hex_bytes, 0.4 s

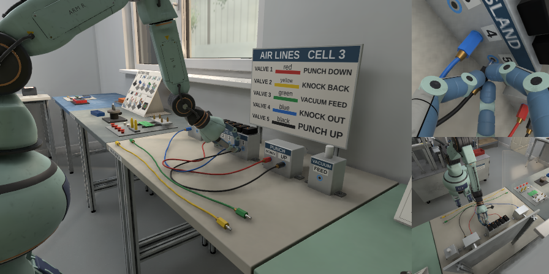R 96 297 913, 69 66 30, 68 -42 -60, 7, tips 0 -3 144, 13 7 146, -8 15 149. Base. Camera 349, 0 28 96, 100 0 0

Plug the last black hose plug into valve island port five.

84D81A8578048057FAFFF800800800800800800800800800800800800
